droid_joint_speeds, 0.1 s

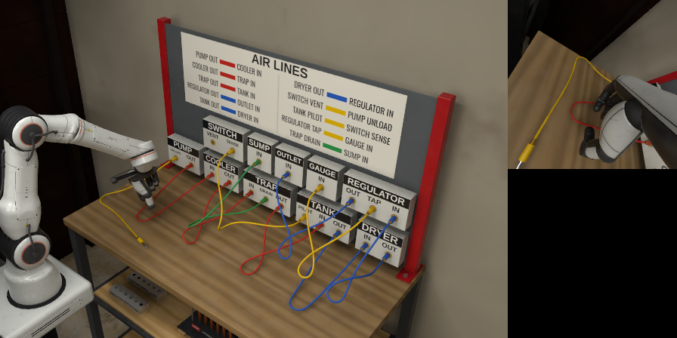R joints 7 6 122 -126 -49 87, 542 28 81, 11 -18 -98, 39 91 -12, 22, tips 24 36 154, 24 97 156, 9 62 105, -14 57 93, -31 55 85. Torso joints 439. Base. Camera -508 -1279 1251, 67 52 -53, 62 -79 0

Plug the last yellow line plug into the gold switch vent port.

[0.05, 0.26, -0.35, -0.23, -0.89, -0.11, 0.84, 0.000, 0.000, 0.000, 0.000, 0.000, 0.000, 0.000, 0.000, 0.000, 0.000, 0.000, 0.000, 0.000, 0.000, 0.000, 0.000, 0.000, 0.000, 0.00]
